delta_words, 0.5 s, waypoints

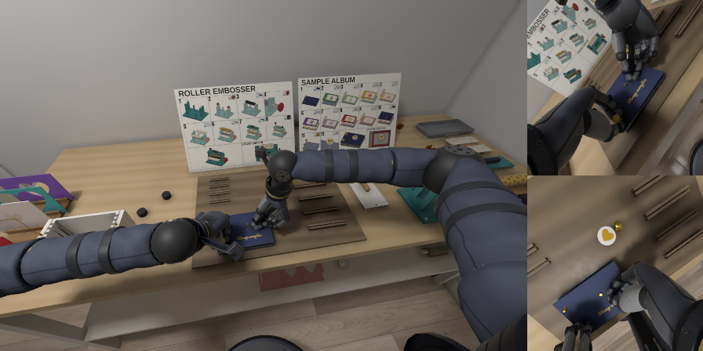R -21 527 318, -64 70 -33, 62 72 32, 0, tips 16 41 124, 24 50 125, 5 46 123, -9 41 61, -21 40 55. L -112 526 266, -1 100 0, -25 0 -97, 12, tips 16 -33 124, 24 -59 125, 6 -62 125, -10 -40 62, -21 -39 56. Base. Head -10 46. Camera 575, 0 72 70, 100 0 0

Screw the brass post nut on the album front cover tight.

R down 2 tipaway 0t500503499i499498500m500504502r500500500l500500500 L left 1 near 1 cw 52 tipright 1 close 12t498493498i499503499m500504498r500499496l500499497 B500500500
